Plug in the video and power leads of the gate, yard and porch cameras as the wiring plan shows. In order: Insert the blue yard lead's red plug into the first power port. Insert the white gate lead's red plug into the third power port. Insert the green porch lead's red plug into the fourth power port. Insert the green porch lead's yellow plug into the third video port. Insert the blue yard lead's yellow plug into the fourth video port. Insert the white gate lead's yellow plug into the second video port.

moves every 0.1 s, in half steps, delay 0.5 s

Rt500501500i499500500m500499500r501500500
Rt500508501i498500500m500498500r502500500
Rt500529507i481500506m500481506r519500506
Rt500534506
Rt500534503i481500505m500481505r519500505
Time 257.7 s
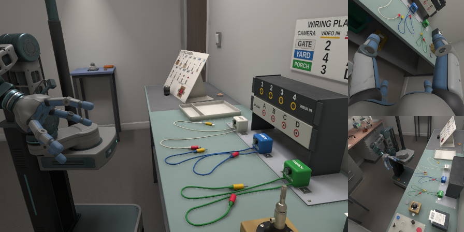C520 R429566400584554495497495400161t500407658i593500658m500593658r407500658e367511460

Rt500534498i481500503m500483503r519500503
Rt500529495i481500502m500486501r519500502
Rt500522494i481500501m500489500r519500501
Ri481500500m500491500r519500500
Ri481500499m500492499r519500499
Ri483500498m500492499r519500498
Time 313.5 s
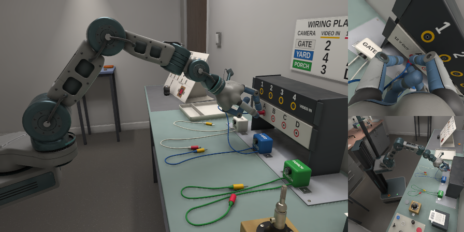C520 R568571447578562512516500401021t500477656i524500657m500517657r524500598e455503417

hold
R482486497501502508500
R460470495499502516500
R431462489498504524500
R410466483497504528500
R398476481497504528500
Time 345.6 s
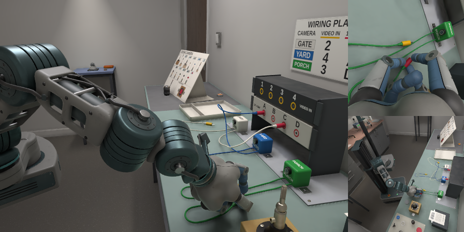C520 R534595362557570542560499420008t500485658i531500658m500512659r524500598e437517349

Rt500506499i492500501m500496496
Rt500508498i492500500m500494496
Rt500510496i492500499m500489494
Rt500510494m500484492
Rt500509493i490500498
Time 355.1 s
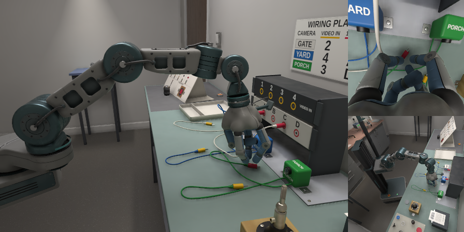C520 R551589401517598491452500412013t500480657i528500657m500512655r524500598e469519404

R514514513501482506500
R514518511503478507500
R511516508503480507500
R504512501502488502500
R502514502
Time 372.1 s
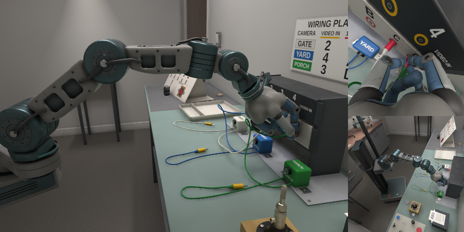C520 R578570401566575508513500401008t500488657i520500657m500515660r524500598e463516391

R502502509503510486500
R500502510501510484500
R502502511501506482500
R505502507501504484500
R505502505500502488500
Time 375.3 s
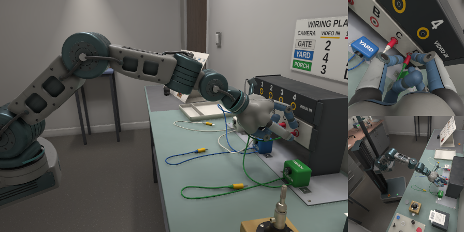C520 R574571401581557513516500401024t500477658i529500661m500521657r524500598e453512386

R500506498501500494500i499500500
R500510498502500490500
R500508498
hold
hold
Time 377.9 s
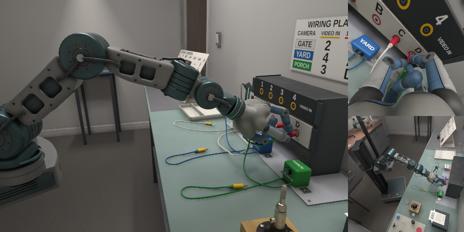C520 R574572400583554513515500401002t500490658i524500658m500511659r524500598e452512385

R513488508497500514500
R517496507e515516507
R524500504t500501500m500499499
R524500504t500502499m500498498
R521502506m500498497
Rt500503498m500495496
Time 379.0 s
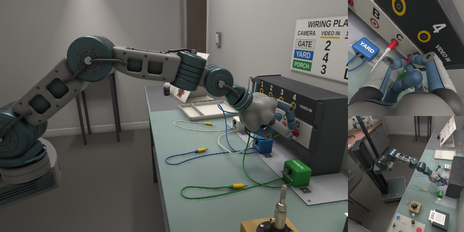C520 R576571402578562513516500401003t500490657i524500658m500512657r524500598e456514387

R515502505
R513502506
R507502505
R503502505
R499502504
Rt500501499m500497498
Rt500502499m500495497
R501500504m500492496
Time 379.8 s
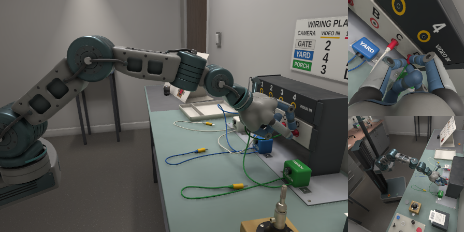C520 R576570401578562512516500401003t500490658i524500658m500511658r524500598e456514387

Rt500503499m500490495
Rt500492499i506500500m500503499
Rt500490498m500507500
Rt500490498m500507500
Rt500492500i503500500m500507500
Rt500497501m500508500
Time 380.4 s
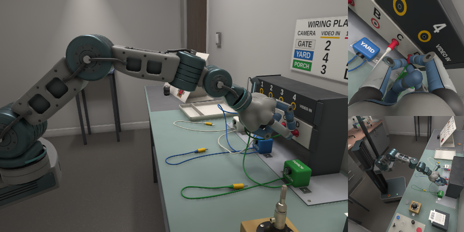C520 R576570402578561512516500401004t500490658i524500658m500512658r524500598e455513387

R501500496t500500502m500503500
Rt500502501m500499500
hold
hold
Rt500501500
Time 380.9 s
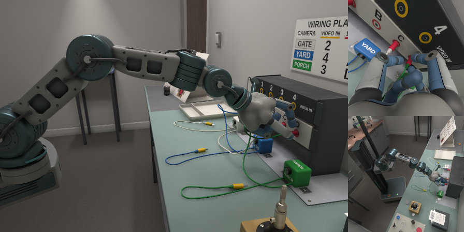C520 R576570402578561513516500401025t500477656i530500658m500521658r524500598e455513387

hold
R500500502
hold
R498498502500500502500
R484488497499500508500
R467476492499502516500
R444466482498504522500
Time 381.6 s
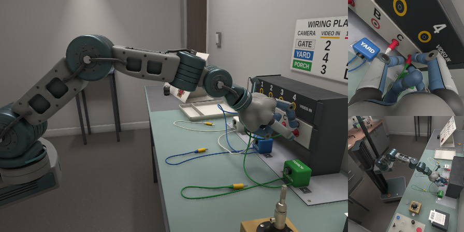C520 R576570402578561513516500401021t500480657i531500658m500520658r524500598e455513387

R425468474497504528500
R415476466497504530500
R414488462497504530500
R416500458497504530500
R419512453497504530500
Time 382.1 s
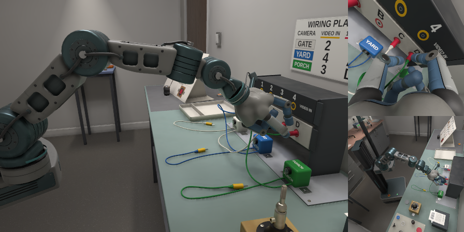C520 R569566400572569511515501401021t500480657i531500658m500520658r524500598e451509386

R426524448497504530500e480494476
R432538449497504530500
R444554449497504530500
R460568454497502530500
R482574466497502530500
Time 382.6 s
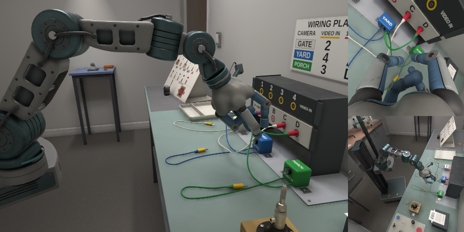C520 R548564391555583507511501401021t500480657i531500658m500520658r524500598e442501383

R500572480497504530500
R507558493497504526500
R506542499496504520500
R502520498498502512500
hold
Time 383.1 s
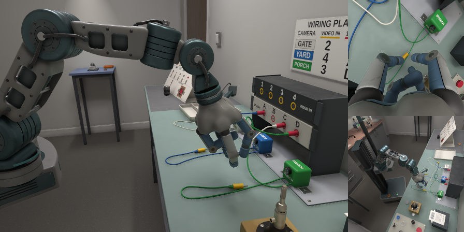C520 R533577378531595503508501400021t500480657i531500658m500520658r524500598e441502378

hold
hold
hold
R511506506499502494500
R520514512500502490500
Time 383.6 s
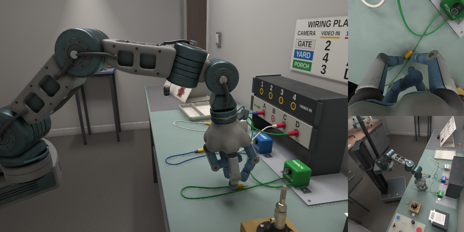C520 R534589376513599501505501400021t500480657i531500658m500520658r524500598e454510380

R520518514500502488500
R514520511500502488500
R506514509499502492500
R502508511
R500504512500492500500
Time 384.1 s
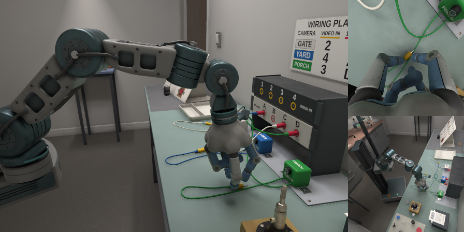C520 R535590377516599501504500400021t500480657i531500658m500520658r524500598e454510380

R500502512500482500500
R500500512500478500500e497506495
R500498512500480500500e497506495
R499498506500488500500
R500494502500496502500
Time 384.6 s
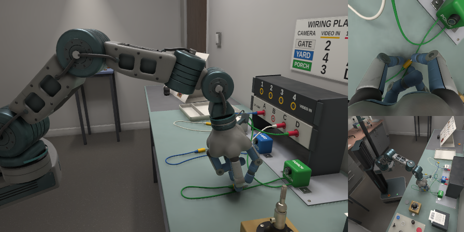C520 R538593380523597500504500400021t500480657i531500658m500520658r524500598e454510381

R497492493498500512500
R496488489496500520500
R498492491497500516500
hold
hold
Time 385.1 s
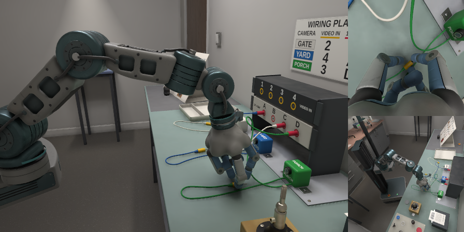C520 R538593382522598503519499402021t500480657i531500658m500520658r524500598e454511381

hold
R500504502501504492500
R497506504503508484500
R498506502504510480500
R499508504504510480500
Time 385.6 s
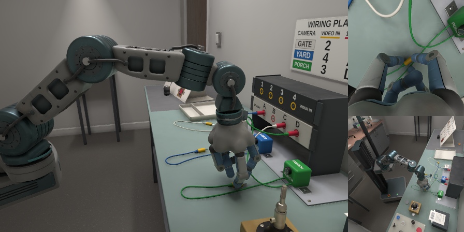C520 R537591381512599502519500402021t500480657i531500658m500520658r524500598e458514382

R499508508503506482500
R499506508503502482500
R499506504502500488500
R500504500m500500499
R501504496
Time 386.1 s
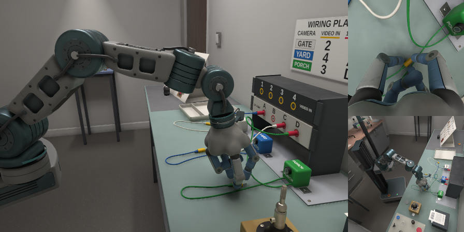C520 R537593382525597503512500401021t500480657i531500658m500520658r524500598e452510380

R500502490m500500499
R500502490
hold
Rm500500501
hold
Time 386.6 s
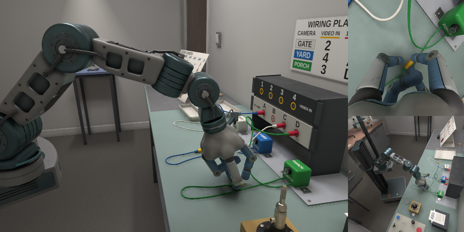C520 R537594382533594504511500401021t500480657i531500658m500520657r524500598e448508380

R500500500500500502500
R502498498497500514500
R502498498497500526500
R506500499496500532500
R506500499496500534500
R508500499493500535500
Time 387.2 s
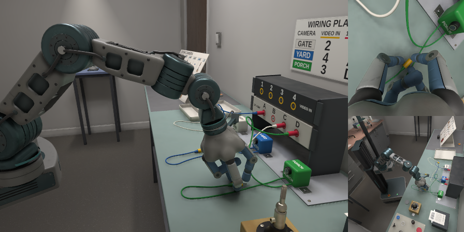C520 R537594381532595504511500401020t500480657i531500658m500519657r524500598e448508379

R508500501494500533500
R503502505496500520500
Ri499500499
R498502500500500502500
Ri499500499
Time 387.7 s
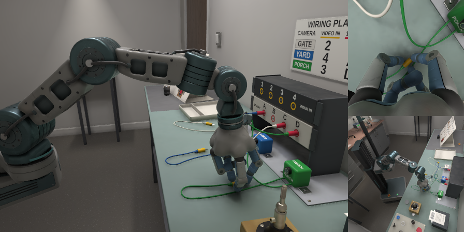C520 R538594380508600501511500401020t500480657i531500658m500519657r524500598e459515382

hold
hold
Ri500500501
Ri501500502
Rt500508500m500493500
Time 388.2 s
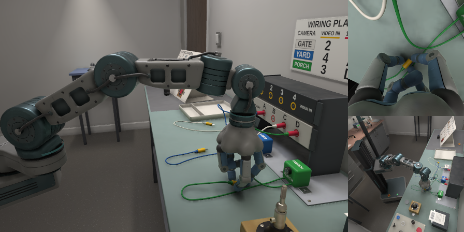C520 R538594381496600499511500401021t500480657i530500657m500519657r524500598e469524387

Ri502500502
Rm500493500
Rt500503500i501500500m500493500
Rt500505499i500500498m500493499
Rt500507498m500493499
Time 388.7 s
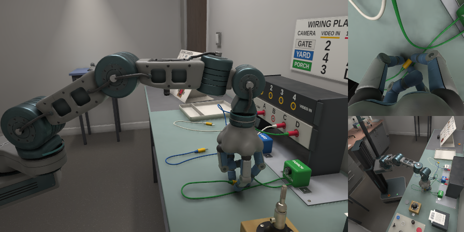C520 R538594381496600499511500401018t500482658i530500658m500519658r524500598e469524388

Rt500509497i499500498m500491498
Rt500509496i499500500m500489497
Rt500510494m500486494
R500506502t500510493m500484493
hold
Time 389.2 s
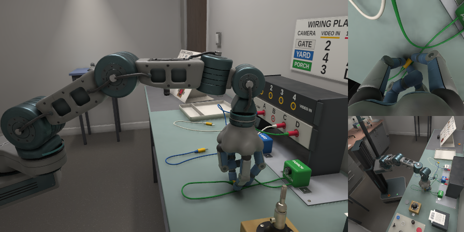C520 R538594380496600499511500401009t500487659i531500658m500514659r524500598e469524388

hold
hold
R498508500503500486500
R496508501505498472500e438452460
R496508501507496465500t500500501e428452458
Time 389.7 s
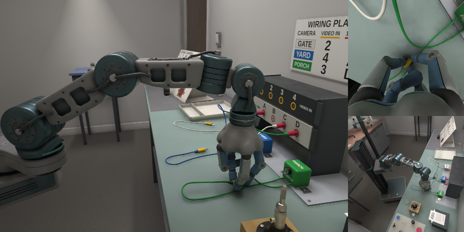C520 R538593381496600499511499401007t500489657i530500657m500515661r524500598e469523388

R497508504507496465500
R497508506508498465500t500501501
R495506505508498465500t500506498
R493506503508496465500t500511495
R493506503507496465500t500515493
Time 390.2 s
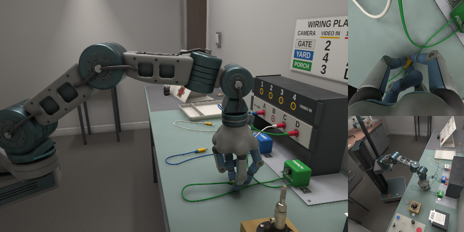C520 R537594380512599500512499401008t500487658i530500657m500514661r524500598e459516383

R493506503507498465500
R495506503507498465500t500505497
R496508501506498467500t500506495
R496508501508496467500t500508494
R495508503508496465500t500512492
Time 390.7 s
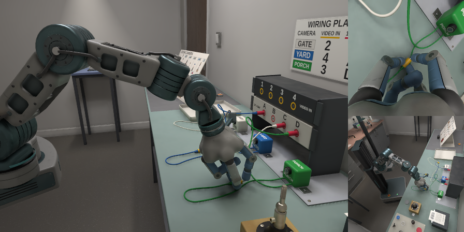C520 R537594381543590505514499401007t500485660i530500657m500511660r524500598e443507377

R494508501506498467500t500515492
R496506501504498480500t500518492
hold
R500504500502500498500
hold
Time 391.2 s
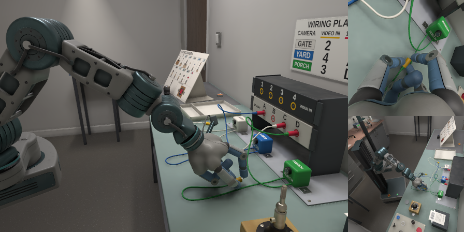C520 R537595381566574510516499401007t500485658i530500657m500511660r524500598e435505374

hold
Rt500497501i493500501
Rt500496502
Rt500495502i492500501
Rt500501500i492500499
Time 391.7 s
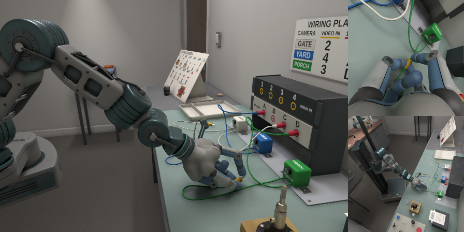C520 R536595382575565512517500401007t500490657i530500657m500516662r524500598e433506372

Rt500507497
Rt500513495m500488494
Rt500517492i495500499
hold
Rt500506497i498500500
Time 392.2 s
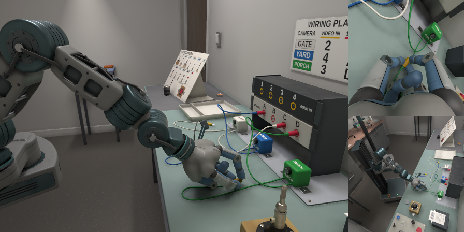C520 R537595381575565512516500401008t500483660i523500659m500510660r524500598e433506372

Rt500508495
Rt500511494i499500499
Rt500514492
R500502500t500517491i499500498
R500496500t500519490
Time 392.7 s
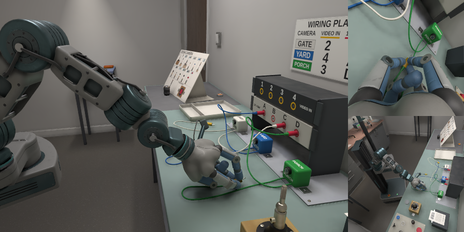C520 R536595382575565513517500401007t500486659i518500658m500511660r524500598e433506372

R500486500
R497464506
R494450511
R494464509
hold
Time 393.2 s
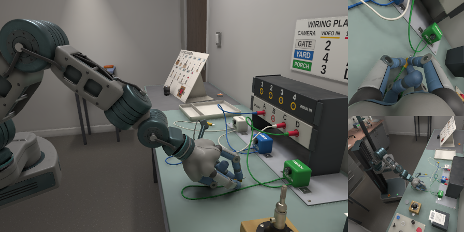C520 R536595382575565513517500401007t500487658i518500657m500513661r524500598e433506372

hold
hold
R501474504500502502500
R502450511499504504500e478486508
R505426527499506504500
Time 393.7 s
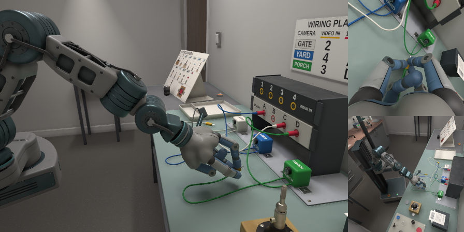C520 R536587383575565513517500401006t500493655i517500656m500518663r524500598e429502373

R508416544499508506500
R517418562499508506500
R525426572499508506500
R533434577499508504500
R540442581499508504500
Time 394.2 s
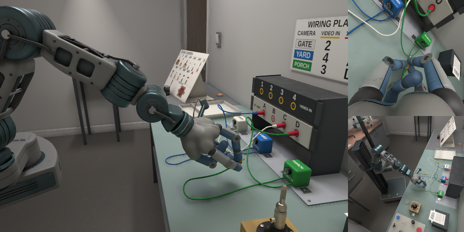C520 R536578385574567510514500401005t500493655i517500656m500518663r524500598e425499375

R550452580499508506500
R561462578499508506500
R572472572499508504500
R578480563499508504500e583542566
R576490549499508504500
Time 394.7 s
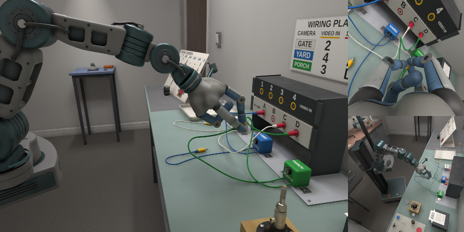C520 R542560402571570506508500400005t500493655i517500656m500518663r524500598e426496383

R571498533499506504500
R555500520
R537500509498502498500
R516498501
R504500501
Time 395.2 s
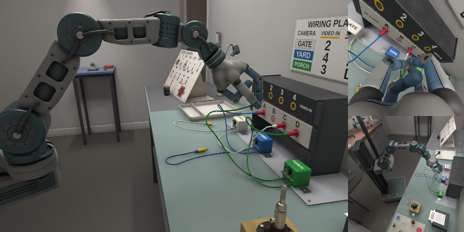C520 R562552421567574500500500400005t500493655i517500656m500518663r524500598e449504403

hold
hold
R508500503502502502500
R513500505502504502500
R515502505
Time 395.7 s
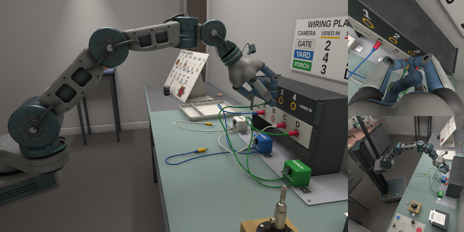C520 R571552424566575498498500400005t500493655i517500656m500518663r524500598e458510409

R510500502
R506500499t500488506i501500501
Rt500489506
hold
Rt500498501i500500501
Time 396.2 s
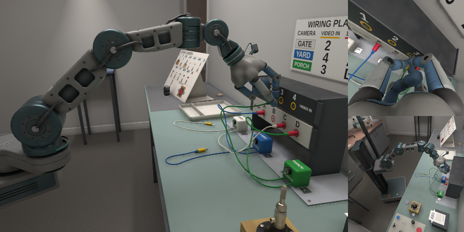C520 R573552425566575498496500400000t500497653i517500656m500512661r524500598e461511411

hold
hold
hold
R482500501499504504500
R461504501501506506500
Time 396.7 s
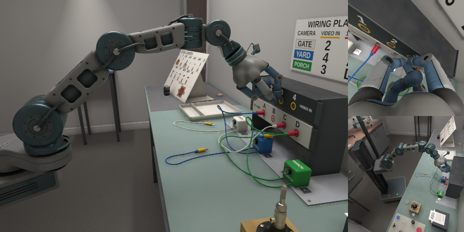C520 R574552424566575498496500400000t500487658i518500657m500503657r524500598e461512411

R440512505501508506500
R430522505501508506500
R433532510501508506500
R445538510501510508500
R461538511501508508500
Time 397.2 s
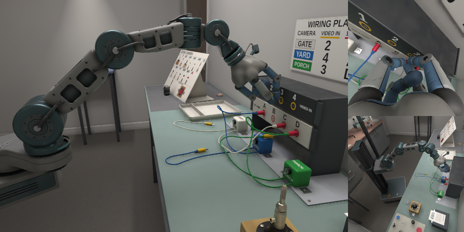C520 R570553425564577496494500400000t500487658i518500658m500503657r524500598e459510411

R476530510499506506500
R487516504499504504500
hold
hold
hold
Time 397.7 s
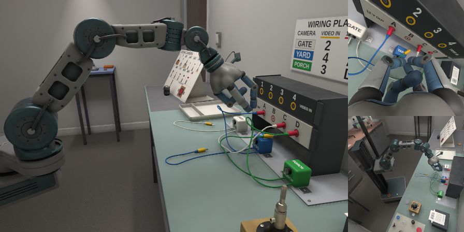C520 R554561427559580492486501401000t500487658i518500658m500503657r524500598e449504410

hold
Rt500493499i507500499m500507501
hold
Rt500494500i507500499m500507501
Ri508500500m500507500
Rm500507500
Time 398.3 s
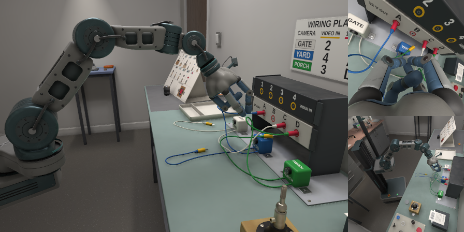C520 R553563428558581491484500401000t500487658i518500658m500503657r524500598e449504410

Rm500507500
Rm500507500
hold
hold
hold
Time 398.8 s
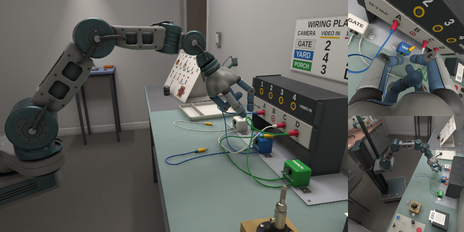C520 R553563428558581491484500401014t500480658i529500657m500513657r524500598e449504410

R520514500498506491500
R541528499497512481500
R555544500496514479500e528540524
R556548496494514477500
R544544492494514477500
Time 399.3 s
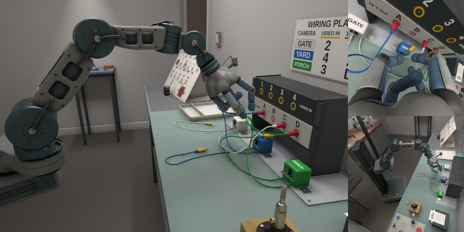C520 R553563428558581491484500401020t500480658i530500657m500519657r524500598e449504410

R527534495496512479500
R511516498497508485500
hold
R500500500
hold
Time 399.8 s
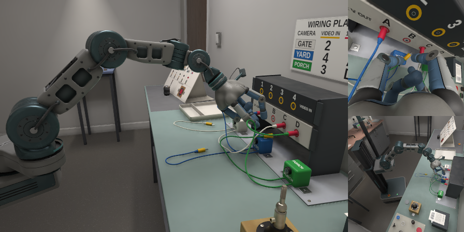C520 R565572426568571481474500403021t500480658i531500657m500519657r524500598e455511415

hold
hold
Ri496500501
hold
hold
Ri496500500
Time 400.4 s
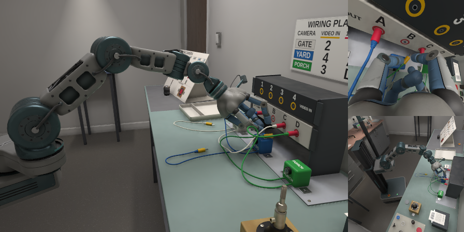C520 R567575426573564476469500405021t500480658i531500657m500519657r524500598e457515418

Ri496500500
Ri496500500
Ri495500499
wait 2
R509514494503500492500i499500500
R519528485509500483500
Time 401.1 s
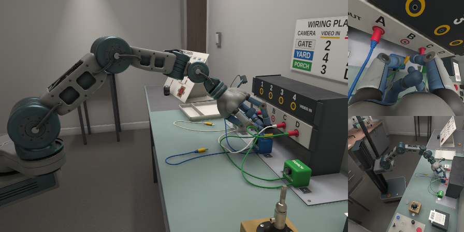C520 R567575426573564476469500405021t500480658i524500658m500519657r524500598e457515418

R519532485510500481500
R512522492509498485500
R504516501
R502510498503500496500
R502506500500500498500
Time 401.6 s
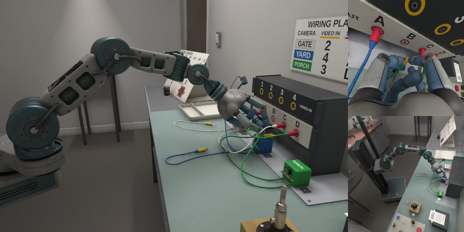C520 R569578424577561478469505405021t500480658i520500657m500519657r524500598e457517417

hold
hold
hold
Rt500502500m500496500
Rt500505501
